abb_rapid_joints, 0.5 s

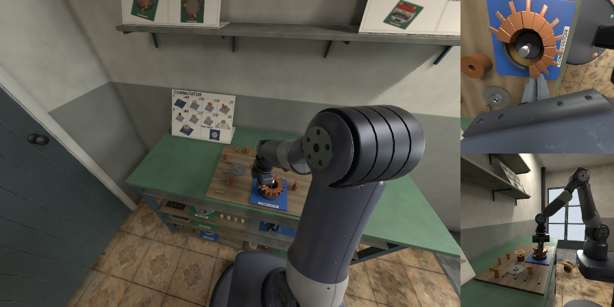R joints -19 28 102 0 50 -94, 424 125 90, 0 1 -100, -93 -38 0, 5. Torso joints 513. Base. Camera 20 171 690, 68 15 -72, 22 -98 0
MoveAbsJ [-18.7,28.3,101.9,0.5,49.7,-93.8], vmax, fine, tool0;
g_MoveTo 5.2;
Set_torso [513.4];
Set_base [0.0,0.0,0.0];

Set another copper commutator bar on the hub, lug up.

MoveAbsJ [-18.7,29.5,102.2,0.4,48.4,-93.8], vmax, fine, tool0;
g_MoveTo 20.2;
